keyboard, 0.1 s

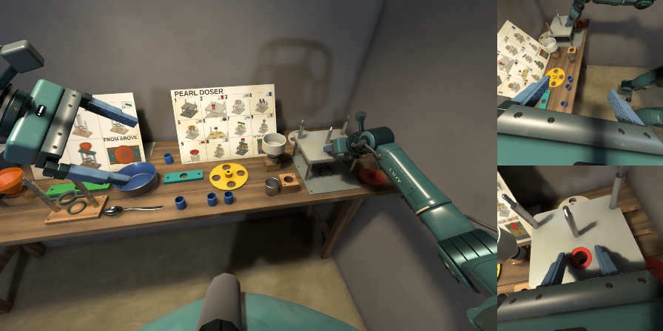R 313 447 591, -11 68 73, 99 0 15, 53. L -210 207 275, 66 67 34, 15 32 -93, 110. Base. Camera 579, 0 67 74, 100 0 0

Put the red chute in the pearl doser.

R> r7 s3
